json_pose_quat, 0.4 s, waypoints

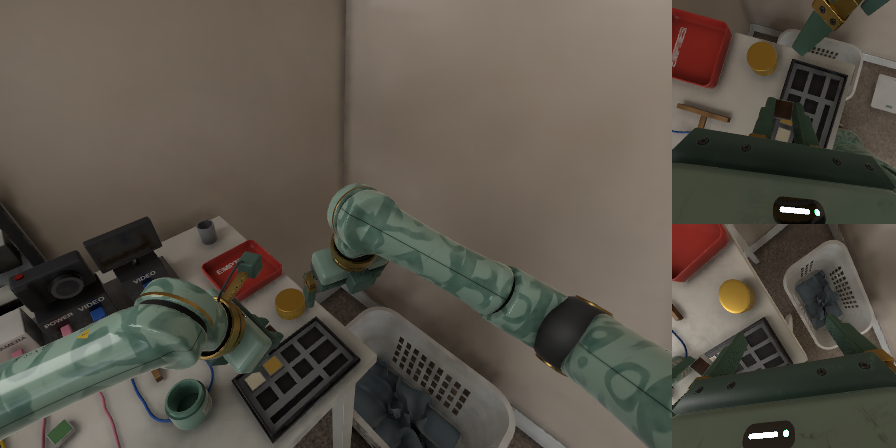R 545 -123 94, 27 5 -96, 18 -98 0, 110. L 489 12 95, 41 -38 -83, -81 -57 -14, 25. Base. Camera 185 -21 541, 76 -19 -62, -25 -97 0
{"right": {"position": [0.545, -0.123, 0.094], "rotation": [0.015, -0.986, -0.091, -0.141], "gripper": 0.110}, "left": {"position": [0.489, 0.012, 0.095], "rotation": [0.071, 0.838, -0.460, 0.284], "gripper": 0.025}, "base": [0.000, 0.000, 0.000]}

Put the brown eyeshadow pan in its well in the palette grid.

{"left": {"position": [0.485, -0.003, 0.047], "rotation": [0.076, 0.809, -0.513, 0.275], "gripper": 0.000}}
